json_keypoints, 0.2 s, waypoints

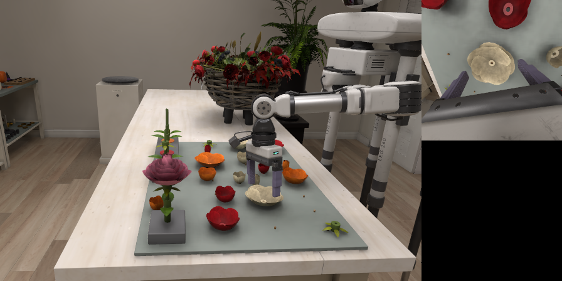R 658 267 963, -2 15 -99, 15 -98 -15, 110. Base. Camera 1053 999 1381, -29 -90 -33, -96 29 4
{"arm": {"points": [660.8, 248.7, 1081.7, 648.3, 330.5, 973.2, 667.9, 203.5, 953.1]}, "base": [0.0, 0.0, 0.000]}

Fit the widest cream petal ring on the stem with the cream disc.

{"arm": {"points": [660.8, 248.7, 1071.7, 648.3, 330.5, 963.2, 667.9, 203.5, 943.1]}}
